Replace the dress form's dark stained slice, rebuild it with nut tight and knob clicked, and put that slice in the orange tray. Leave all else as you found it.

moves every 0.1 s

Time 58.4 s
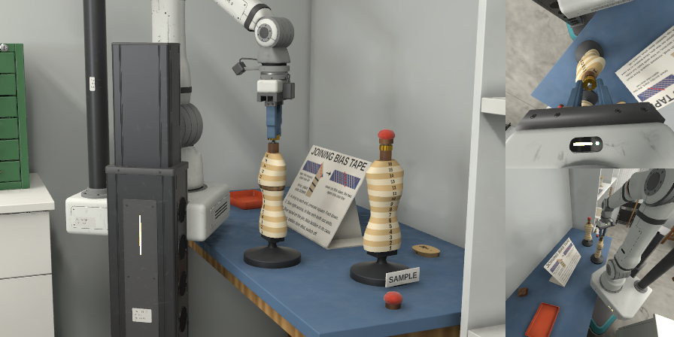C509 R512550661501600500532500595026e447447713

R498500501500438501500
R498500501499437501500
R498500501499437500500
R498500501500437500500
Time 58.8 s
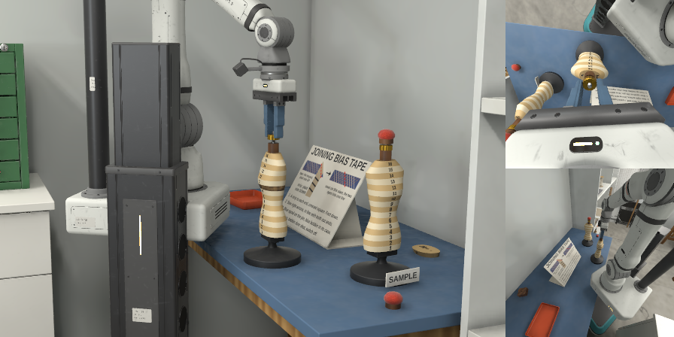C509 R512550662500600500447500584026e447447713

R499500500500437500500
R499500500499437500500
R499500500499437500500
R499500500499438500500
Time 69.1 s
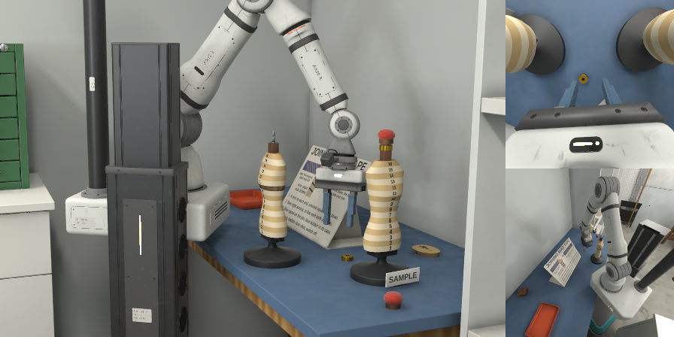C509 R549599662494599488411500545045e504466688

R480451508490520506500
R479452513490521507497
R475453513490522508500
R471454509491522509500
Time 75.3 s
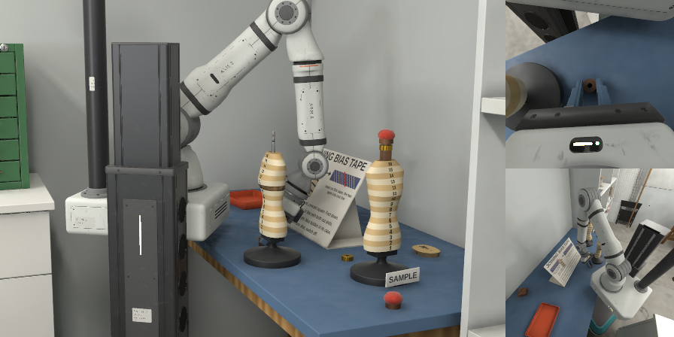C509 R506620692446584497494500600024e522478697

R500500500500500499519
hold
hold
hold
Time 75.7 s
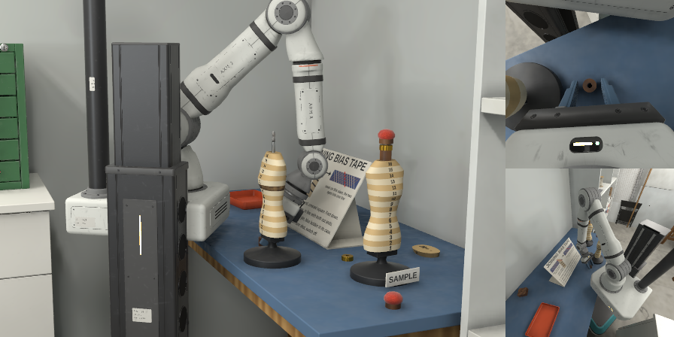C509 R506620692447585497494500600043e521478697

R500497500
R503484501500502500500
R506469502500506500500
R511455505500512500500
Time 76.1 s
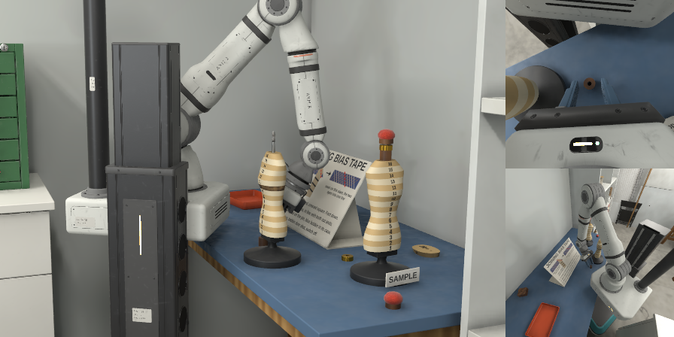C509 R507614693447585499498500600043e516473698

R514448508500518500500
R516444509500522500500
R514442508501524500500
R511442506501526500500
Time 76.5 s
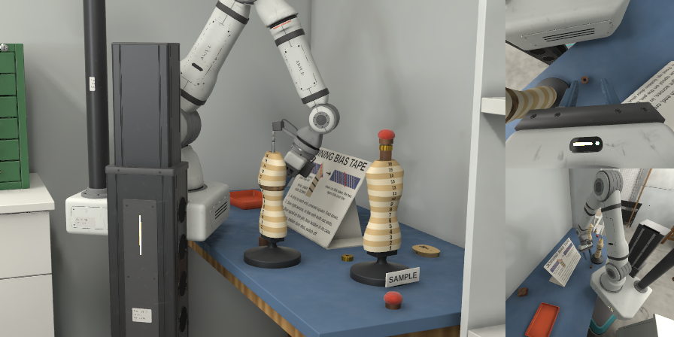C509 R514588696450585516531500595043e498460698

R508441503501527501509
R504441499500528501500
R502442494500528501500
R499444486501528501500
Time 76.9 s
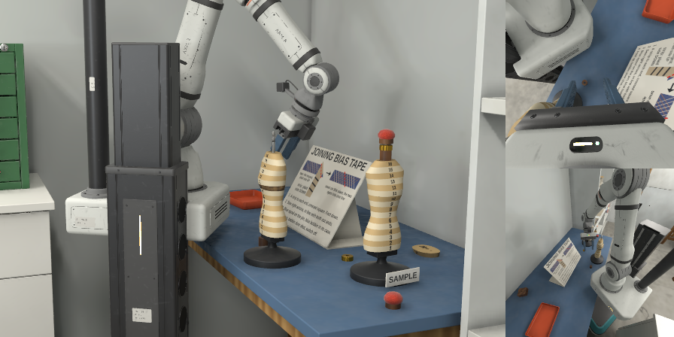C509 R515564695460585534565500576052e477452700

R498447478501527500500
R496454469500526500500
R494461461500524501500
R495472452500521501500
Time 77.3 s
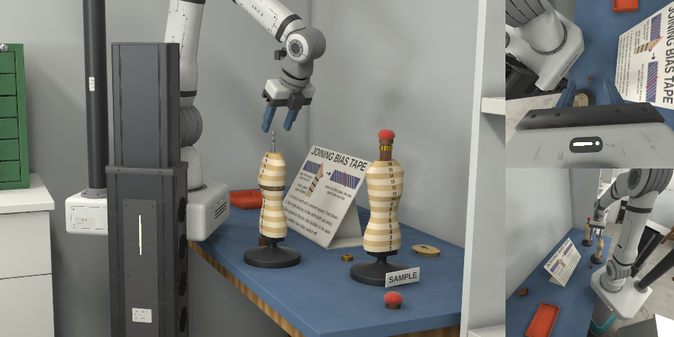C509 R513546681475585547588499548052e463449701

R496483448500518501500
R497496454500511501500
R497505464
R499507479
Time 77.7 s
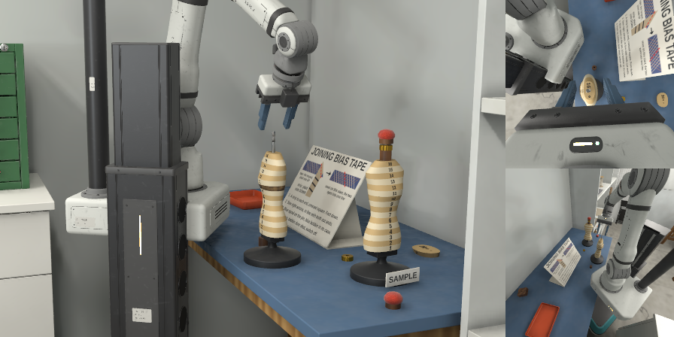C509 R512544665481585550593500536052e465450694

hold
hold
hold
R499510500
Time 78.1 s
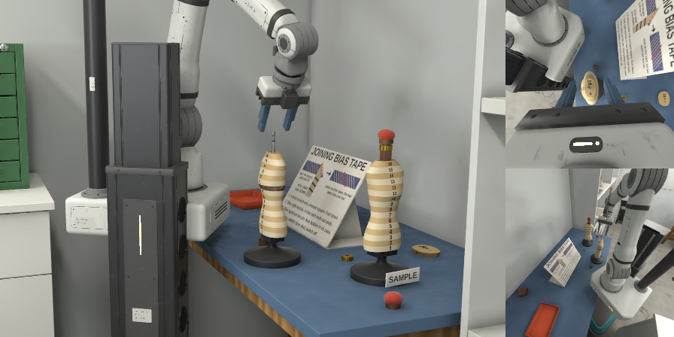C509 R512545663481585550593500536052e466450693

R498520500
R499527500
R500528500
R500523500
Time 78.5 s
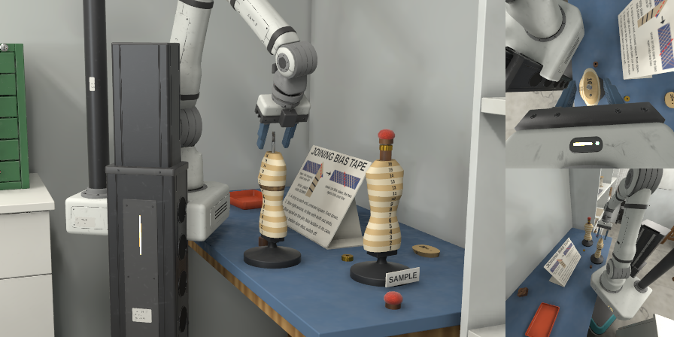C509 R511556663481585550593500536052e470451689

R500516500
hold
R500502500
hold
R499500500500500500460
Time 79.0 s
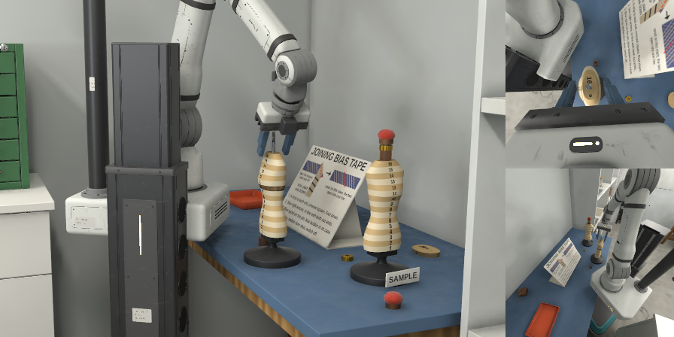C509 R511559663481585549593500536052e472452688

R500500500500500500460
R500500500500500500460
R500500500500500500460
R500500500500500500461
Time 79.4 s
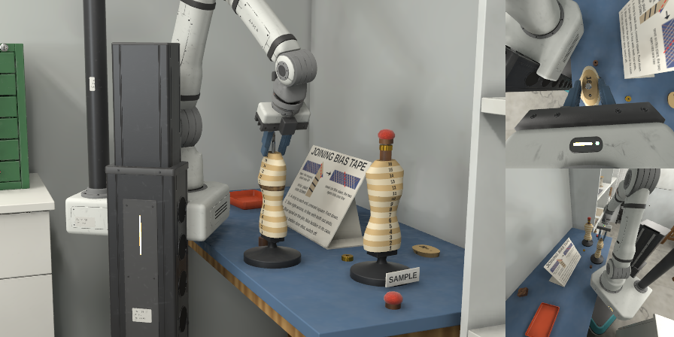C509 R511559663481585550593500536032e472452688

hold
hold
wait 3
R499489500
R499478500
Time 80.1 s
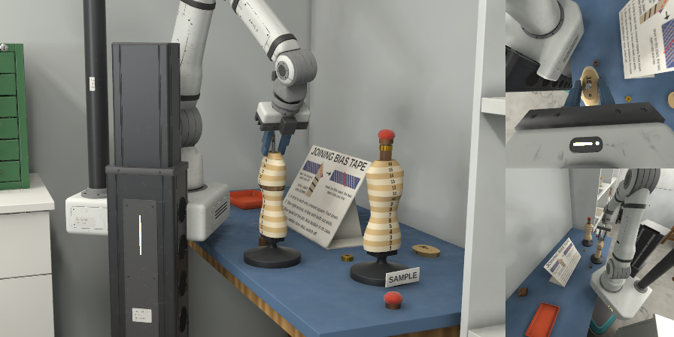C509 R511558663481585550593500536031e471452688

R499470500
R499469500
R499471500
R500476500
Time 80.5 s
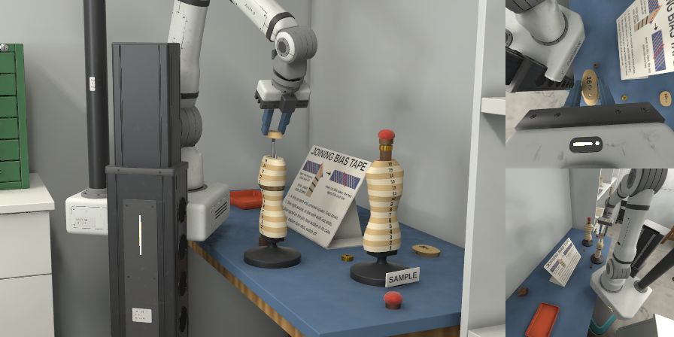C509 R511546663481585549593500536031e466450693

R500485500
R500494500
hold
hold
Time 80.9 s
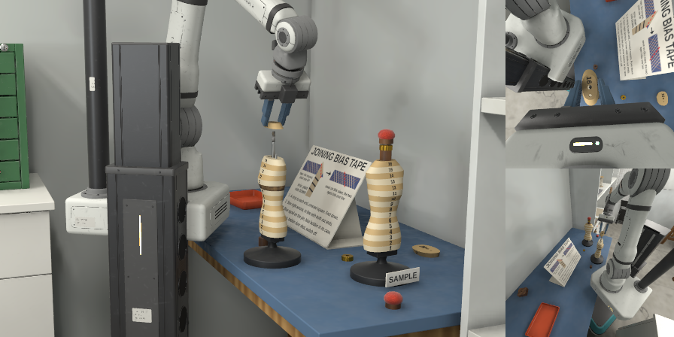C509 R511542663481585550593500536030e465450694

R512499493500502500500
R524500484500505500500
R535510476500507500500
R537522474500509500500
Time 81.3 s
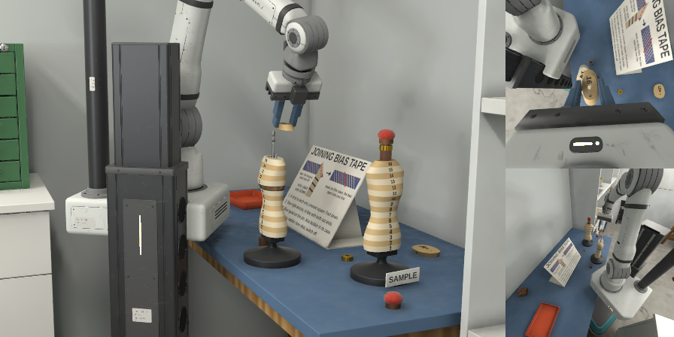C509 R519543657483585551595500530030e471452688

R532535475500512499500
R525545478500513499500
R517551482499514499500
R513553485499514500500
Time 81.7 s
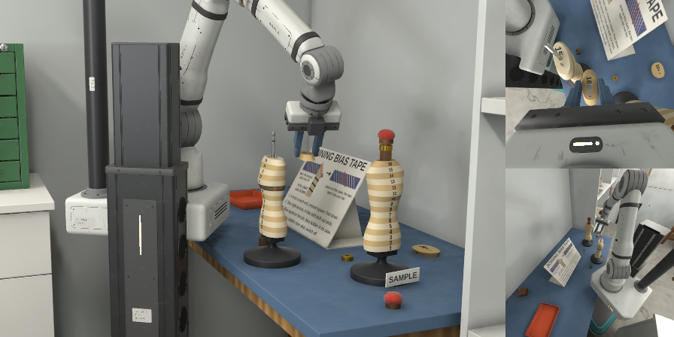C509 R530560648492584553599500514030e482459675

R509555487499514500500
R505556489500514499500
R503556491500514499500
R501555492499513500500
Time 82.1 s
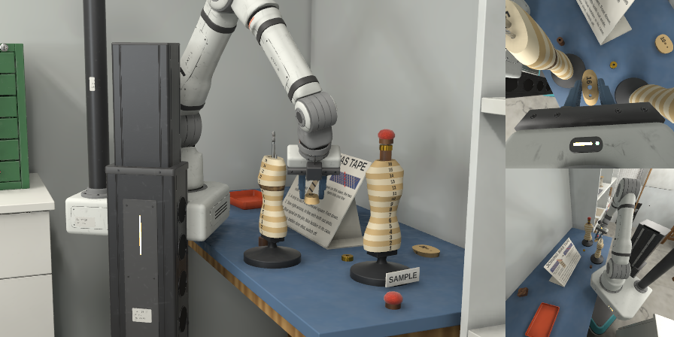C509 R533583643503584554600500494030e489468663

R500556493499512500500
R499555495499511500500
R498554496499508500500
R498552498499506500500
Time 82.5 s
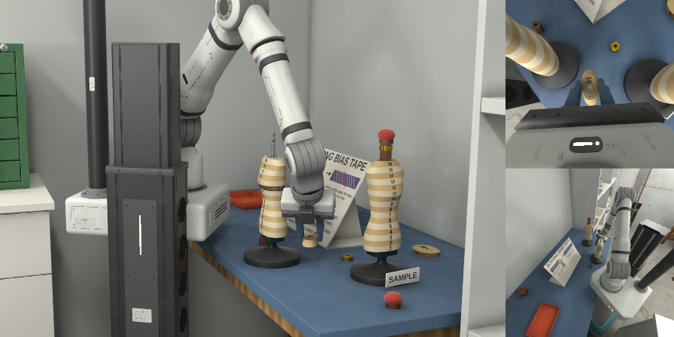C509 R532606641511585552598501479030e495479652

R499542499
R499529500
R500516500
R500509500
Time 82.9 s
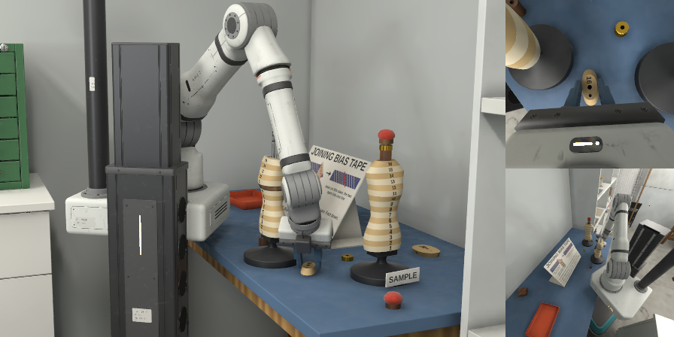C509 R532619641512585552597501476030e498487646

hold
R500502500
R500502500500500500500
hold
R500502500500500500517
R500501500
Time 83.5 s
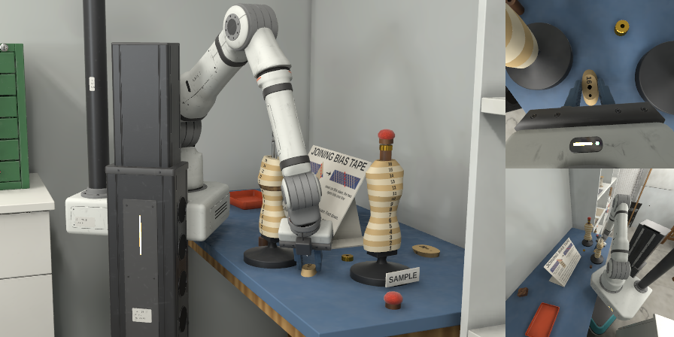C509 R532620641513585552597500476030e499488645

R500500500500500500522
hold
hold
hold
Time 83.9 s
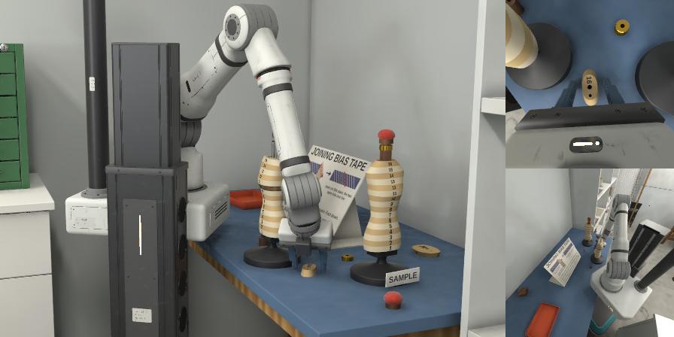C509 R532620641513585552597500476052e498488645

R500497501
R498485504500498500500
R496471507500495500500
R494457510500492500500
